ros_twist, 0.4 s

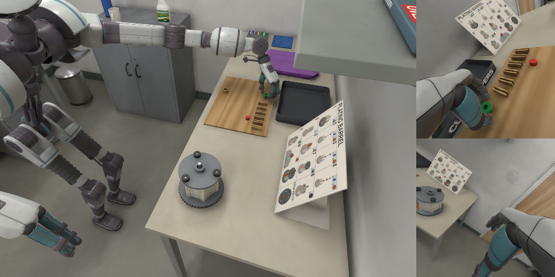R 516 -496 339, 0 0 -100, 100 0 0, 119, tips 21 -14 152, 30 130 154, 6 130 155. L 925 539 44, 0 0 -100, -81 58 1, 37, tips 21 -30 153, 33 -87 155, 9 -87 155. Base. Camera 915 -585 844, -20 65 -73, 96 27 -2

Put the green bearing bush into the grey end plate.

right_twist: {linear: {x: 0.000, y: 0.000, z: 0.000}, angular: {x: 0.00, y: 0.00, z: 0.00}}
right_gripper: {position: 0.119}
right_thumb: {thumb_x: 0.000, thumb_y: 0.000, thumb_z: 0.000}
right_index: {index_x: 0.000, index_y: 0.000, index_z: 0.000}
right_middle: {middle_x: 0.000, middle_y: 0.000, middle_z: 0.000}
left_twist: {linear: {x: 0.000, y: -0.001, z: -0.004}, angular: {x: 0.00, y: 0.00, z: 0.00}}
left_gripper: {position: 0.008}
left_thumb: {thumb_x: 0.000, thumb_y: -0.014, thumb_z: -0.002}
left_index: {index_x: 0.000, index_y: 0.011, index_z: 0.000}
left_middle: {middle_x: 0.000, middle_y: 0.012, middle_z: -0.002}
cmd_vel: {linear: {x: 0.000, y: 0.000}, angular: {z: 0.000}}
